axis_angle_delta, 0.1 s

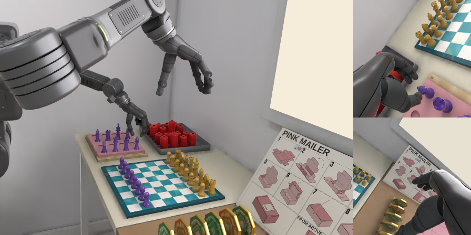R 434 -343 412, 5 0 -100, 100 0 5, 96, tips 15 -12 123, 21 106 124, 4 106 125, -13 107 122, -28 104 102. L 510 210 96, 5 -3 -100, -87 49 -5, 25, tips 15 -27 124, 24 -67 125, 6 -67 125, -9 -40 66, -21 -39 60. Base. Camera 88 -1032 565, 42 86 -28, 91 -42 7

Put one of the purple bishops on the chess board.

right position: 0.0 0.0 0.0; rotation: 0.60 -0.80 -0.07 0.1; thumb: 0.0 0.0 0.0
left position: 0.0 -0.1 -1.0; gripper: 2.4; thumb: 0.0 -0.1 0.0; index: 0.0 -0.1 0.0; middle: 0.0 -0.1 0.0; ring: 0.0 0.0 0.0; little: 0.0 0.0 -0.1
base: 0.0 0.0 0.0
